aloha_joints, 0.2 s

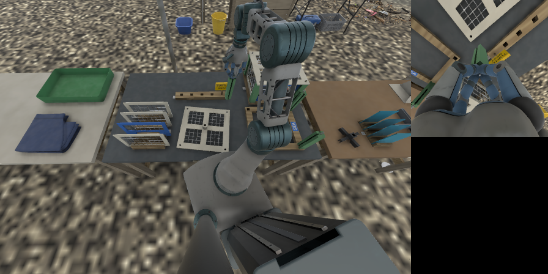R joints 63 -53 23 85 0 72 8, 548 -221 1006, 0 0 -100, 95 -32 0, 3, tips 0 -9 157, 10 0 156, 0 13 157, -12 0 157. Torso joints 583. Base. Camera -2 142 1534, 41 -15 -90, -34 -94 0
[1.101, -0.928, 0.400, 1.487, 0.007, 1.251, 0.145, 0.02, 0.000, -0.009, 0.157, 0.010, 0.000, 0.156, 0.000, 0.013, 0.157, -0.012, 0.000, 0.157, 0.583, 0.000, 0.000, 0.000]

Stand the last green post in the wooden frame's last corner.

[1.189, -0.913, 0.353, 1.552, 0.005, 1.233, 0.053, 0.00, 0.000, 0.018, 0.138, -0.025, 0.001, 0.128, 0.000, -0.027, 0.126, 0.027, 0.001, 0.125, 0.583, 0.000, 0.000, 0.000]
